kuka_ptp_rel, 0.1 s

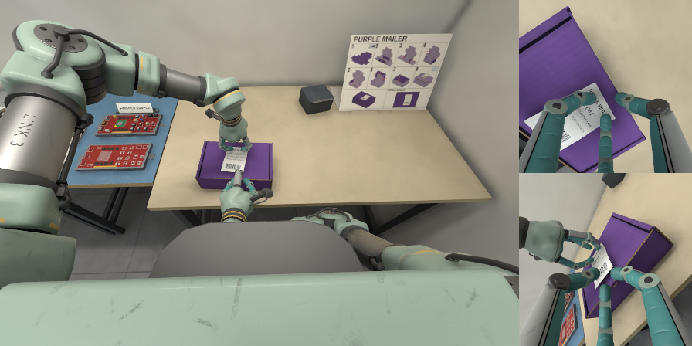R joints 32 2 -90 121 25 -154 -41, 396 48 122, 92 -4 -39, -39 3 -92, 20, tips 0 -18 146, 15 9 146, -16 9 146. L joints 98 15 -123 90 -111 65 55, 554 66 97, 19 -1 -98, 98 -7 19, 34, tips 0 25 147, 21 -12 147, -22 -12 147. Torso joints 449. Base. Head -2 57. Camera 93 -1 631, 54 -2 -84, -3 -100 0

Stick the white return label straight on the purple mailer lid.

R: GRIP(20.7)
L: GRIP(42.5)
L: SET_middle({middle_x -1.4, middle_y 0.4, middle_z -0.8})
